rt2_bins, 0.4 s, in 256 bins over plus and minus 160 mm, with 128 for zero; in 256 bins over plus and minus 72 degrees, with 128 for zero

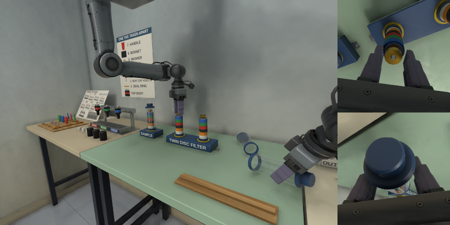R 169 -379 856, 32 45 -84, -91 40 -13, 59. L 337 93 967, -1 0 -100, -55 -84 0, 37. Base. Camera -367 -381 1130, 78 60 -19, 60 -80 -4

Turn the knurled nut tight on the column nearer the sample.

0 129 130 145 112 116 149 120 128 128 128 128 128 213 155 128 128 128
